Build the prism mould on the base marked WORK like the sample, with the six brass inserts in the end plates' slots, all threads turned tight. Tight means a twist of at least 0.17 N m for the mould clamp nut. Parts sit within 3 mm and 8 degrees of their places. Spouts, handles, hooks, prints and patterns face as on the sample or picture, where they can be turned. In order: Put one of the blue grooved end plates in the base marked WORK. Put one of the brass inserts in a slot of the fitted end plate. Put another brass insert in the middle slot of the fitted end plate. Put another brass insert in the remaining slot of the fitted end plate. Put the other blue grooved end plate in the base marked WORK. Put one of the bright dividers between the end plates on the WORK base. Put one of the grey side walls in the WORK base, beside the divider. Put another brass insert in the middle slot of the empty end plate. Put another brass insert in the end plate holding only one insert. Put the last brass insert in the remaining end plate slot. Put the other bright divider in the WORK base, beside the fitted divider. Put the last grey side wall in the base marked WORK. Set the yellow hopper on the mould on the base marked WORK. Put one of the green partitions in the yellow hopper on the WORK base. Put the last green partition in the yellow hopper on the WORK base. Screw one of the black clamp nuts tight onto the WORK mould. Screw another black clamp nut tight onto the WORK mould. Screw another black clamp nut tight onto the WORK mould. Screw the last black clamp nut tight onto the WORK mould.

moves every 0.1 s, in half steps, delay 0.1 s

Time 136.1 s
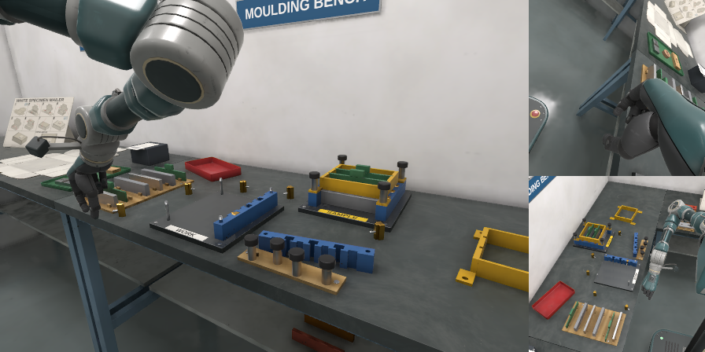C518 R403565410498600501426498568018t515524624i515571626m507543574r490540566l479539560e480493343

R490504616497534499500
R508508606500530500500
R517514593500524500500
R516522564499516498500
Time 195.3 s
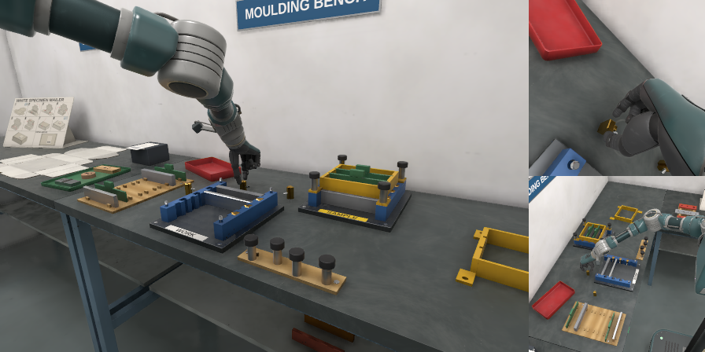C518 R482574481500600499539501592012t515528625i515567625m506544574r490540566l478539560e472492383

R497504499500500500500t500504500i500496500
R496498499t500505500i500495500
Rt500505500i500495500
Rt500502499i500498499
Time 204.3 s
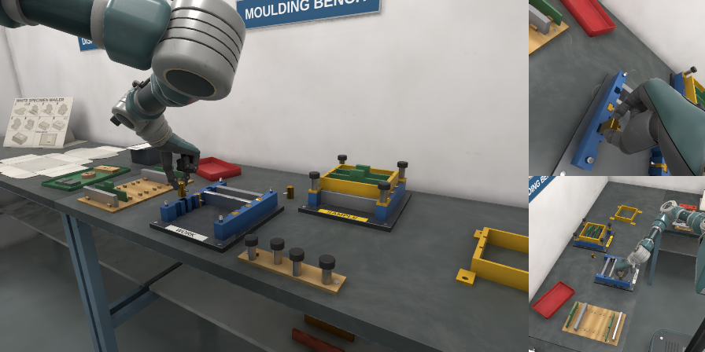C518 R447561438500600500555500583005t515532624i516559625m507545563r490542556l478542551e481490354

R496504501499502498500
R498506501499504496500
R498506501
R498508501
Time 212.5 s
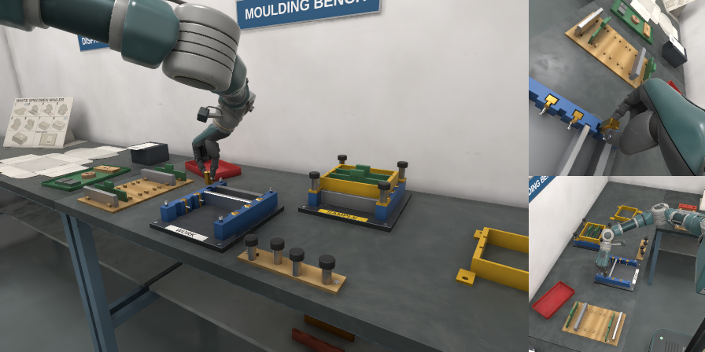C518 R461561457500600499417500555005t515532624i516559625m507545563r489543555l478542551e478488370

R496508499
R497508499500502500500
R497510499
R497512499
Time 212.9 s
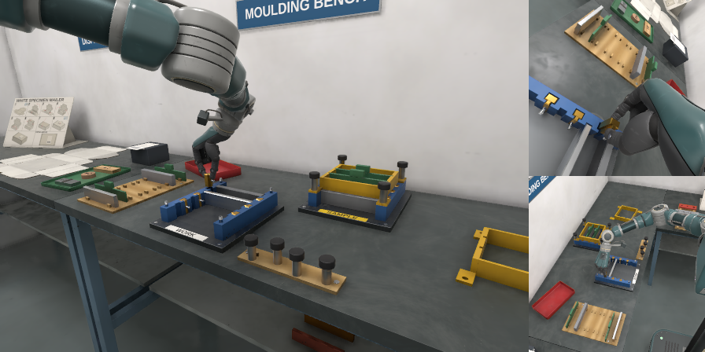C518 R460563458500600499417500556005t515532624i516559625m507545563r489543555l478542551e478489370

R496518499
R496522499
R497526499
R497524499
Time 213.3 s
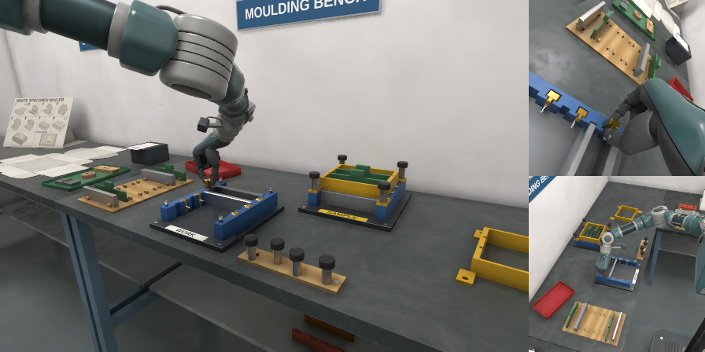C518 R460568458500600499417500556005t515532624i516559625m507545563r489543555l478542551e477492371

R497514499
hold
hold
Rt500509498i501492498
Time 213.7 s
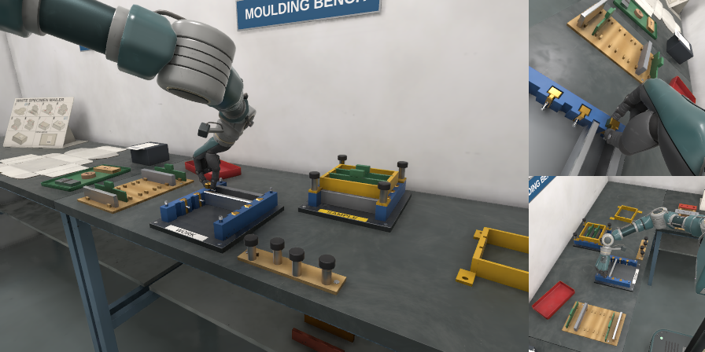C518 R460569458499600499417500556005t515531624i516559625m507545563r489543555l478542551e476493371

Rt500503499i500497499
R497500499t500499500i500501500
Ri500502500
Rt501499500i500503500
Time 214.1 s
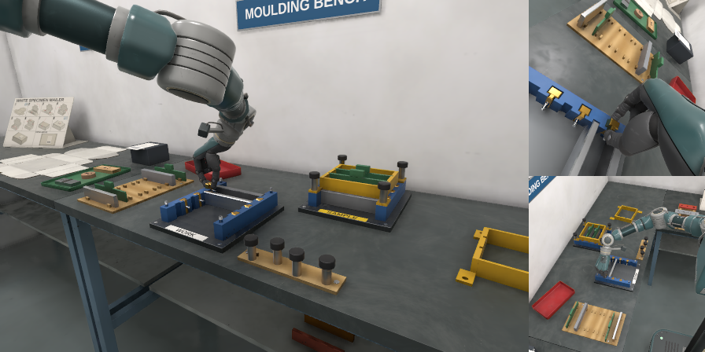C518 R460569458499600499417500556008t515529624i516559625m507545563r489543555l478542551e476493371

R496496499t500498500i499503500
R492486500500498500500t500495499i499508500m500500502r500499501l500499501
R484478501500494500500t500496500i499507500
R463476501500484500500t500499500m500499507r500498506l501498505e500488515
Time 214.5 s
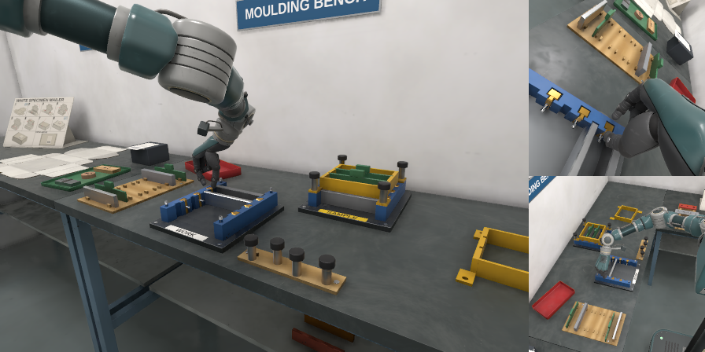C518 R459568458499600499417500555013t515526624i515564625m507545564r490543556l478542551e476493371

R440482502500474500500m500499504r500499504l501499504e495492525
R428490504500468500500t500501500m499499507r500499507l501499506e489500531
R430496503500470500500m499500505e485506532
R446496502500476500500m500500505r500499505l501499503
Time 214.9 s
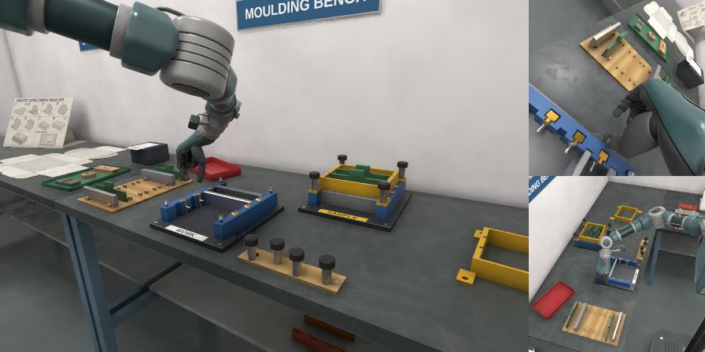C518 R448565459499600499408500539015t515526624i515568625m506543570r490541563l478540557e476491375

R463498501500484500500r500500502
R481498500500492500500r500500501l500500501
Rl500500501
hold
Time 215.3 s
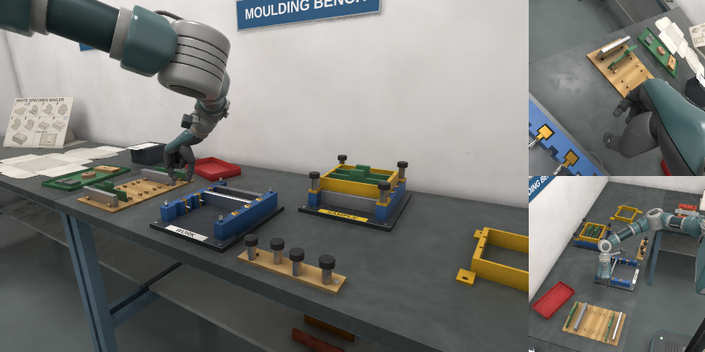C518 R442564459499600499404500529015t515526624i515568625m507543574r490541566l479539559e474492379

hold
Rt500499501i500501501m500500502
Rt499491502i500511502m499499510r500500503l501500501
Rt499478502i500523502m498512533r500501525l502497513
Rt500468499i502527500m496542547r498526551l499509538
Rt501471497i506525497m498556539r496555551l493540547
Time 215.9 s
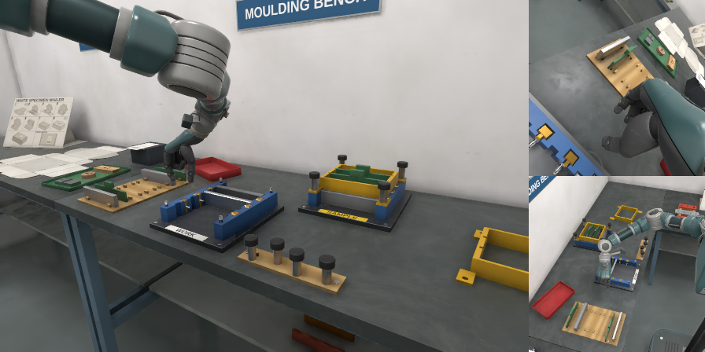C518 R442564459499600499404500529030t514517626i515580628m506543587r490539573l479538563e474492379

Rm500545517r497559529l491562529
Ri504508498m501524502r500542505l494551506
Rm500513499r501517498l498530493
Rm500508500r501508499l500512495
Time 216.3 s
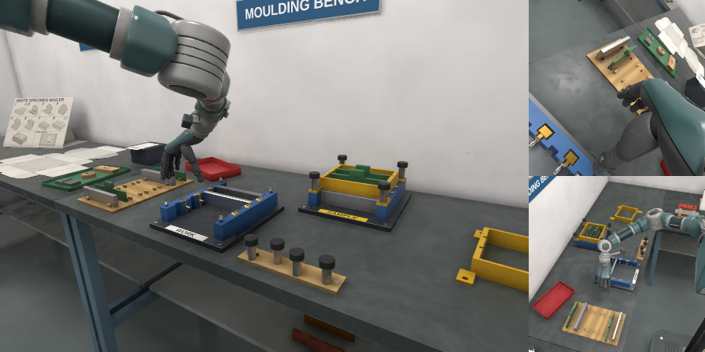C518 R442564459499600499404500529096t515489623i521605625m504599626r487599623l472592608e474492379

hold
Rm500501500r500502500l501502499
R492498500500498500500t500510501i500495501m500494500r500494500l501497502
R484494501499492498500t500515501i500489501m500488500r500488500l501492504
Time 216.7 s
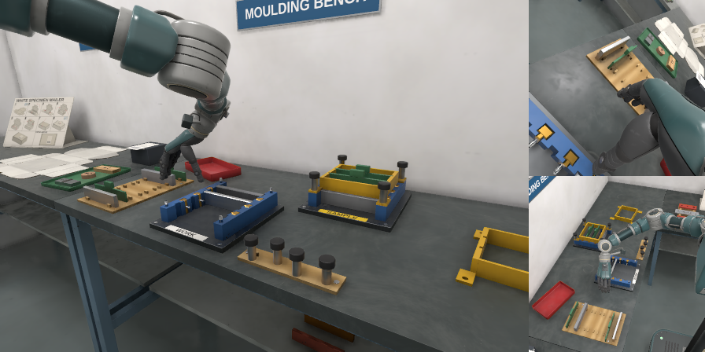C518 R442564459499600499404500529096t515488623i521606624m504606626r487606622l472604602e474492379

R471490501501486496500t500515501i500488501m500489500l500491504
R459490502500478494500t500512500i500492499m500489500r500489500l500492504
R448492502500472492500t499513500i500491499m500488500r500489500l500494503
R436492503500466492500t499513500i500489500m500488500r500489500l500490502
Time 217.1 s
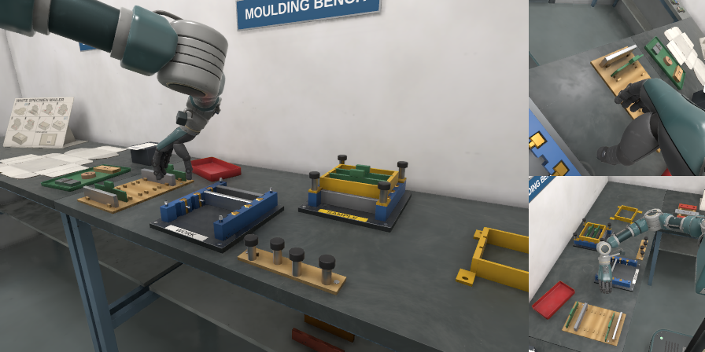C518 R435563460502600499401503517070t515506624i521592626m504592626r488592622l472594607e473491382

R430494503500462492500t500513500i500488500m500488500r500489500l501490501e472492553
R426496504499458490500t500510500i500488500m500488500r500488500l500488500
R426496504501458489500t500509500i500488500m500488500r500488500l500488500
R425496502501458491500t500508500i500488500m500487500r500487500l500487500
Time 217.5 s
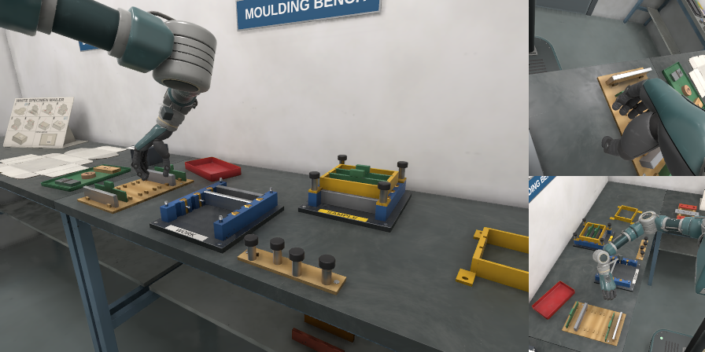C518 R421562461509600500401509488040t515521625i521577625m504576626r488577622l472580609e467490392

R425494502503460491500t500500499i500499500m500499500r500494499l500493500
R425496502503460491500t501505499i500497499m500498499r500494499l500494500
R425496502503458491500t500503500i500496500m500497500r500497500e453490552
R425496502503458491500t500502501i500495500
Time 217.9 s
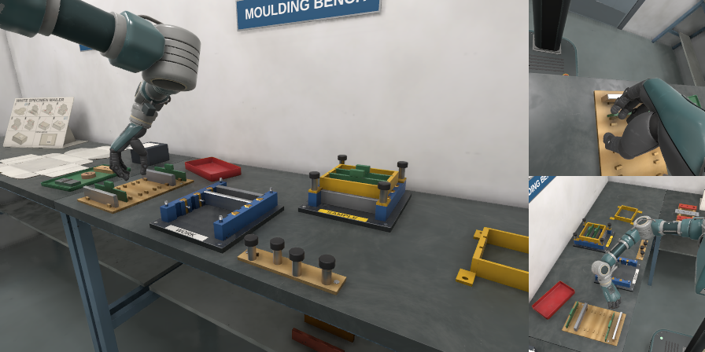C518 R406561462515599506410516460028t515526624i521570625m504570625r488567621l472569609e459489403

R427498502505458490500t500501500i500496500m500496500
R427502502506460492500t500504499
R429504501506460494500t500501500i500499500
R434510502506462494500
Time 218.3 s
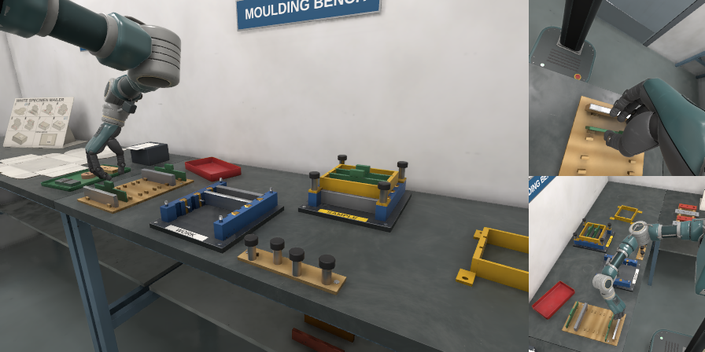C518 R392561463518597515427523436020t515530624i521565625m504565625r488565622l472568609e448488413

R441514500506466494500
R452518500505474496500e455518516
R466520500503482497500e466528504
R483520499502490499500e477530499
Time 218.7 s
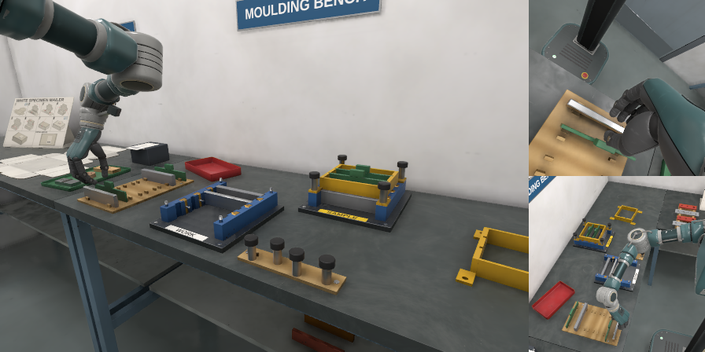C518 R380565464517596523446529421021t515529624i521565625m504565625r488565622l472568609e436491419

R494516500502496499500e489522497
hold
hold
hold
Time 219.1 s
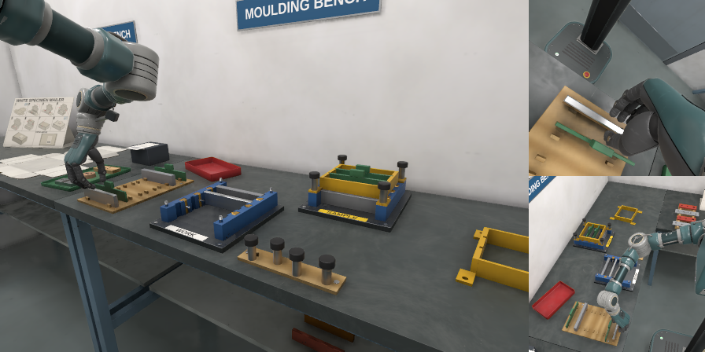C518 R379567464517596524447529420021t515529624i521565625m504565625r488565622l472568609e434494418

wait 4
R499500496
hold
R499500498
hold
hold
R499506496
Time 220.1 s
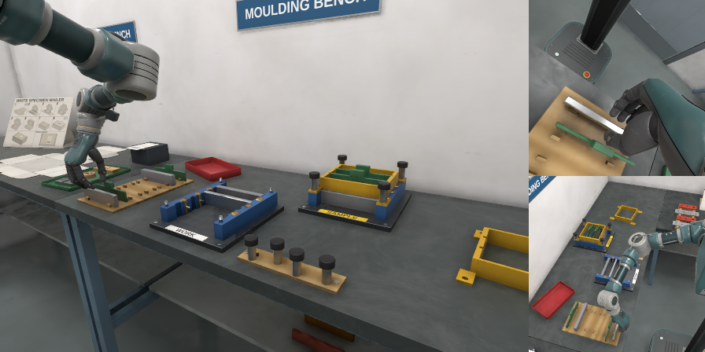C518 R379567464517596524447529420021t515529624i521565625m504565625r488565622l472568609e435494418

R499512496e494518494
R499520496e489526493
R499526498500498500500e489528491
R500530500e485532492
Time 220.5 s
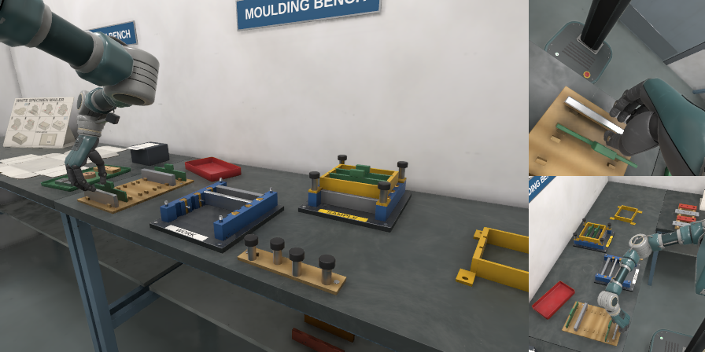C518 R379569464517596524447529420021t515529624i521565625m504565625r488565622l472568609e434497417

R499532498e484536488
R499530498e486528490
R499526498
R499514498
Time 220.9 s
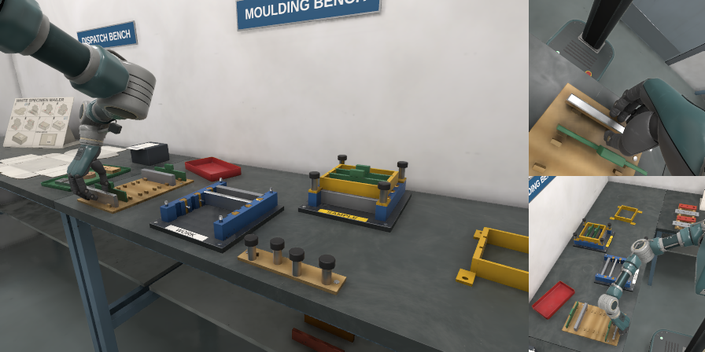C518 R379576464516596524448529420021t515529624i521565625m504565625r488565622l472568609e431504415

hold
hold
Rt500503500i500497500m500497500r500497500l500497500
Rt500505500i500495500m500495500r500494500l500495500
Rt500505500i500495500m500495500l500495500
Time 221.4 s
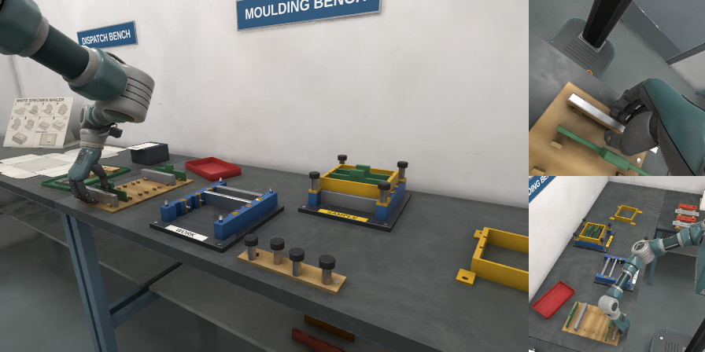C518 R379578463517596524448529420018t515530625i521563625m504563625r488564622l472566609e431504414

Rt500505500i500495500m500495500r500494500l500495500
Rt500500499i500495500m500495500r500494500l500495500
R497500499t500499500i500495500m500495500r500494500l500495500
Rt501510498i500496499m500498499l500495500
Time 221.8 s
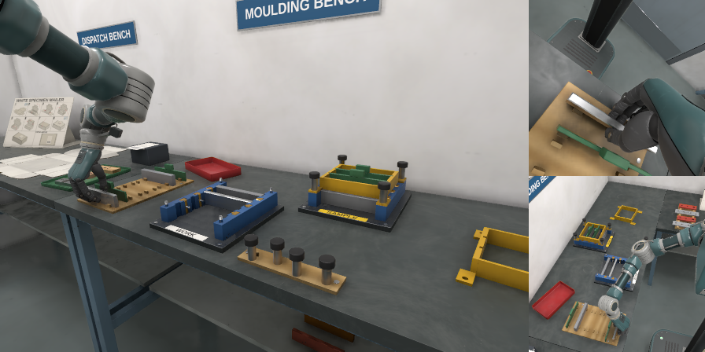C518 R379578463516596524448529420010t515532625i521558626m504558626r487556622l472560609e431504414

Rt503527490i499490495m500496497r500496498
Rt505540480i499484491m500493495r501494498
Rt505541477i499480490m501490494r501493497
Rt505539479m501489495l501499500
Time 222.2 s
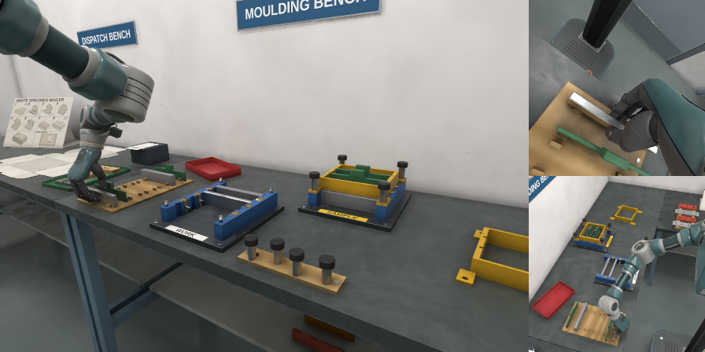C518 R379578464516596524448529420006t515536624i521557625m504557625r487556622l472556609e430504414

Rt505537480r501491496
hold
Ri501479490r502490496l500499500
hold
hold
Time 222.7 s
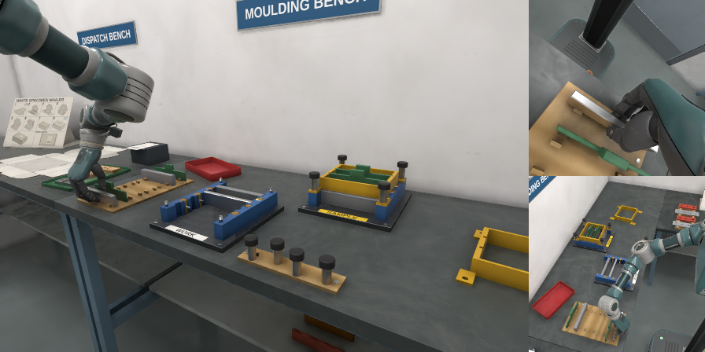C518 R379578464516596524448529419005t515537624i519557625m504557625r487556623l472555609e430504414

Ri498479491r501491496l500498499
hold
hold
hold
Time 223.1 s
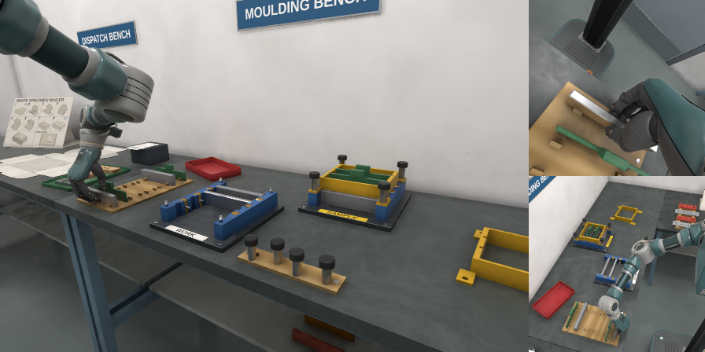C518 R379578463516596524448529419005t516536624i524557625m504557625r488556622l473554609e430504414

R500500500
hold
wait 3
R500496500
R500490500
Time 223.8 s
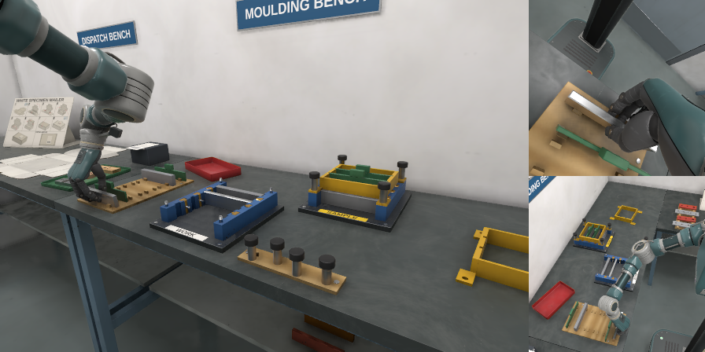C518 R379578463516596524448529420005t516536624i525556625m505557625r488556622l473554609e430504414

R500476500500502500500i495479489r501491496l500499500
R498458501
R502444499
R506436492500500500500
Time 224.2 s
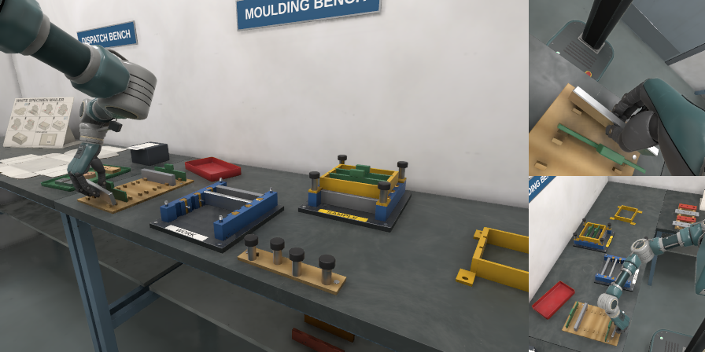C518 R380573464517596523448529420004t517538623i519559626m504557625r488553621l473553609e432503415

R531434484499498498500t501533482i501473487m500489494r501496498
R559442475
R586458467499498498500
R599470461499496498500e582478455
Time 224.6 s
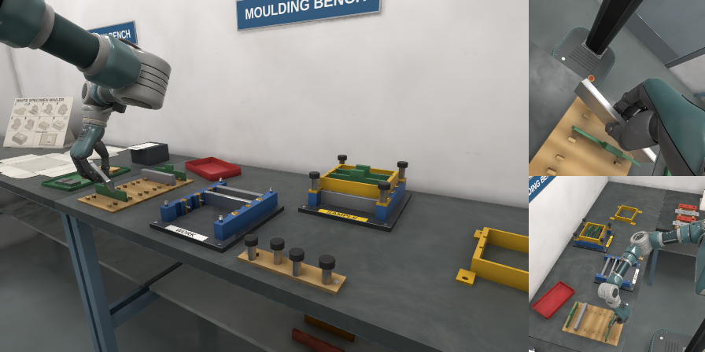C518 R391560459517596524449529419004t519540623i521561626m503557625r488552621l473553609e445497410

R604482457497494499500t499532482i499471486m502489494e580478448
R606490458e574482443
R604496459499496498500e567486439
R605498461499496498500t498532483e562484437
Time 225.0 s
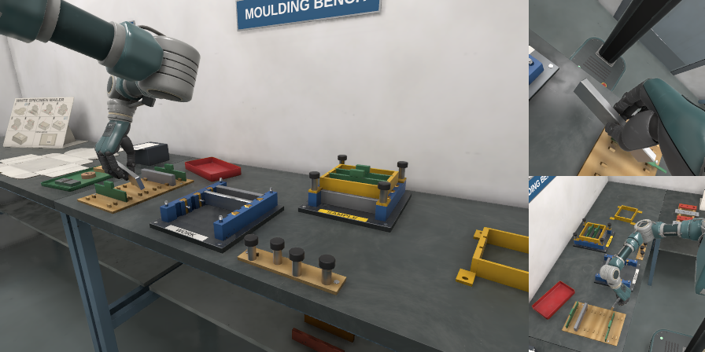C518 R411558452517596523451529417004t518540623i520561626m504557625r488552621l473553609e458494402

R605498461499496498500e554482439
R604500459499496496500e550482438
R604500459499494496500e545480438
R604498459e540480439
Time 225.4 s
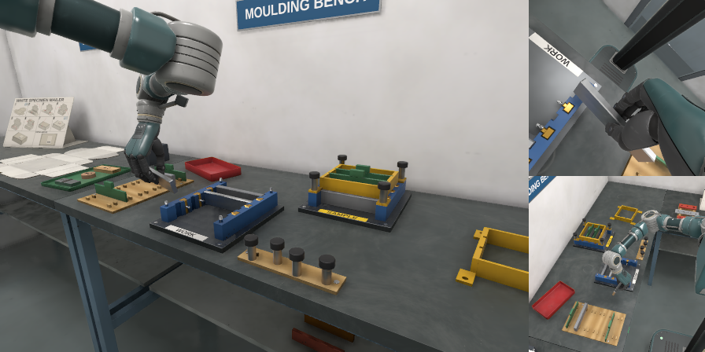C518 R434558443517596524455529416004t518540623i520561626m504557625r488552621l473553609e470491387

R605498461499496498500t497532483r500496498e535480439
R603498460499496498500e530482442
R597500461499496496500e524484449
R586504467499496496500e518488457
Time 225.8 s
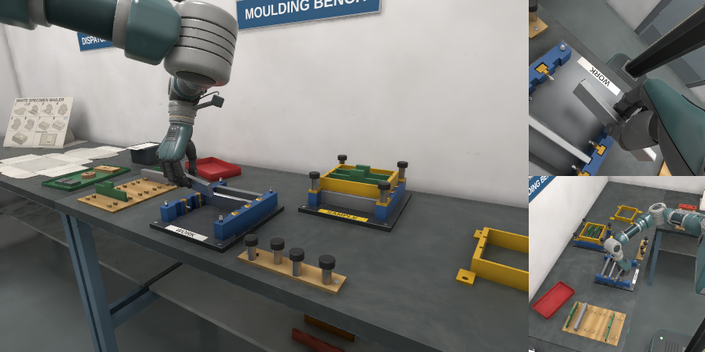C518 R459559433517596524458529414004t518539623i520560626m504557625r488553621l473553609e479486371

R560512477t496532483e509496474
R532514488e503502489
R509508495e500502500
hold
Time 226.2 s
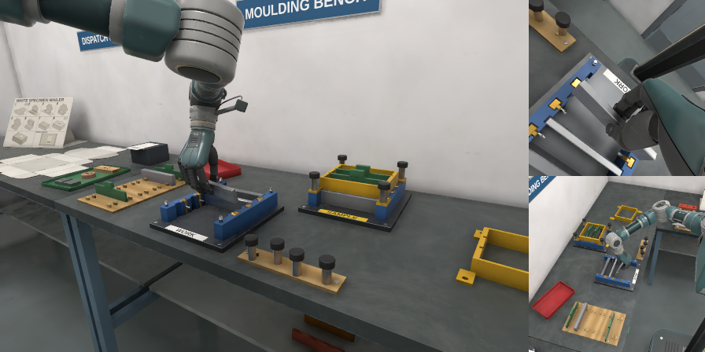C518 R468562430518596523459529413004t517539623i520560626m504557625r488553621l473553609e480486367

hold
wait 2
R497496499
R497496499500498500500
R497496499498498501500t495532483
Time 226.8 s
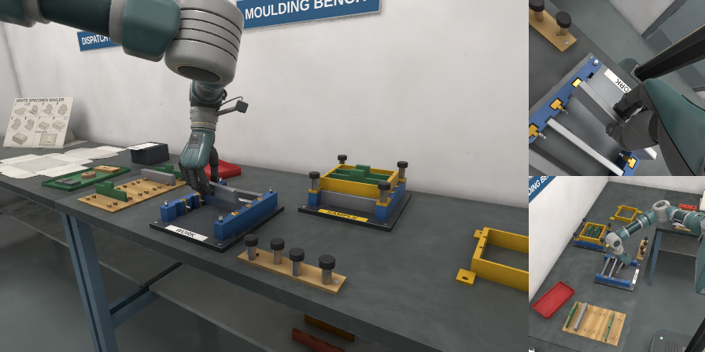C518 R468562430518596524459529413004t517539623i520560626m504557625r487553621l473553609e480486367

R497498499496498501500
R498500501496498501500
R496500501494496502500
R496500501492494502500
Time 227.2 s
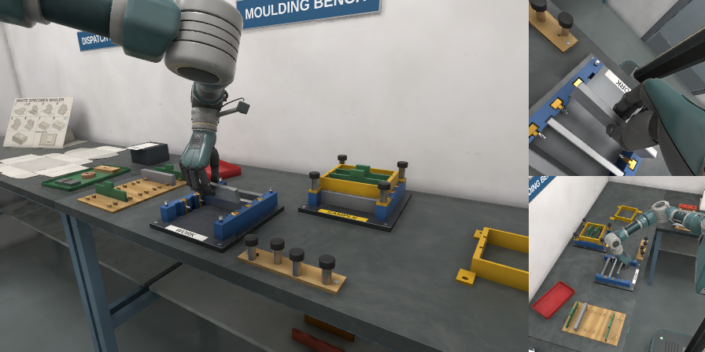C518 R468563430516596521460526412005t516539624i520559626m504557625r487554621l473553609e480486368

R498502501492494502500
R498502501492494502500
R498502501494494502500
R499500503494494502500
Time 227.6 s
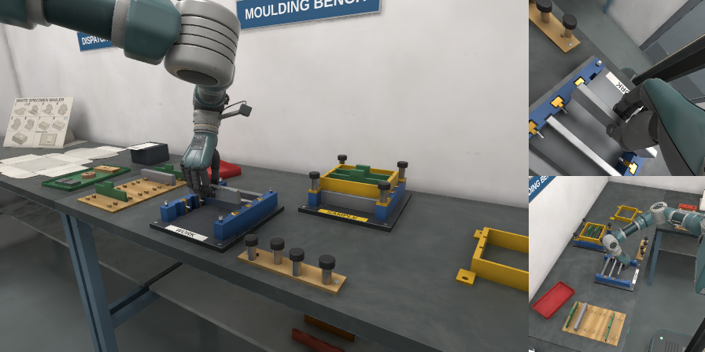C518 R468564430513598517464520409005t516538624i520559626m504557625r487554621l473553609e479487371

R500500500494496502500
hold
R496496499498498501500
R496496499
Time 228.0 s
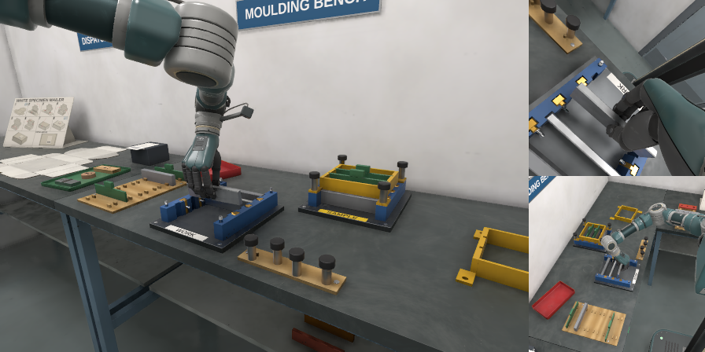C518 R468565431512598514466517408005t516538624i520559626m504557625r487554621l473553609e478487374

hold
hold
R497496499502502499500
R497496499504504499500
R497498499504506501500
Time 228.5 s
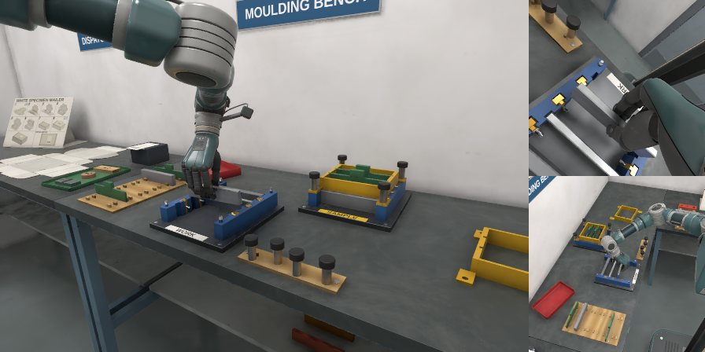C518 R468565431512598514466517407005t516538624i520559626m504557625r487554621l473553609e478487374

R497500499504508501500
hold
R497498499502504499500
R497502499
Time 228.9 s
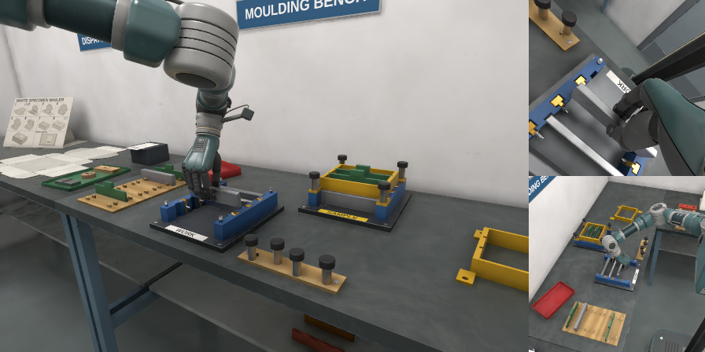C518 R468566431512598516462519410005t516538624i520559626m504557625r487554621l473553609e478488372

R497506499502502499500
R497504497
R496500495
R494500494
